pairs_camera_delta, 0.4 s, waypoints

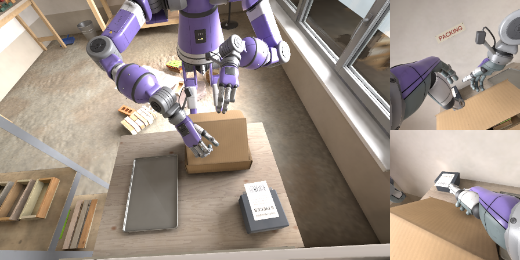R 50 36 652, 64 25 73, 18 87 -45, 0, tips 65 96 80, 23 80 105, 5 84 111, -13 78 106. L 91 -82 610, -10 92 38, 6 -38 92, 50, tips 15 -14 125, 24 -79 126, 6 -79 125, -10 -41 65. Base. Camera 690, -10 -57 -81

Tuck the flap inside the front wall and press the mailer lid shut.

R: position x=+1 y=+0 z=+2 rotation rx=+0.4 ry=+0.4 rz=-0.1 thumb thumb_x=+0 thumb_y=+1 thumb_z=-2 index index_x=+0 index_y=+0 index_z=+1 middle middle_x=+0 middle_y=+0 middle_z=+0 ring ring_x=+1 ring_y=+0 ring_z=+0 | L: position x=-22 y=+0 z=+15 rotation rx=-0.6 ry=+6.9 rz=-4.3 grip=-1 thumb thumb_x=+0 thumb_y=+0 thumb_z=+0 index index_x=+0 index_y=+1 index_z=+0 middle middle_x=+0 middle_y=+1 middle_z=+0 ring ring_x=+0 ring_y=+0 ring_z=+1 | base forward=+0 left=+0 turn_left=+0.0
